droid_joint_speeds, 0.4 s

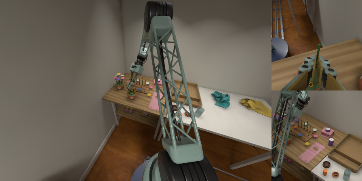R joints 22 48 88 28 75 -141, 759 -126 155, -24 58 -78, 95 29 -9, 4. Torso joints 101. Base. Head -28 40. Camera 55 170 740, 68 -36 -64, -47 -88 0

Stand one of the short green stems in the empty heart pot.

[0.00, 0.02, 0.01, 0.00, -0.02, -0.02, 1.00, 0.000, 0.000, 0.000, 0.000, 0.00, 0.00]
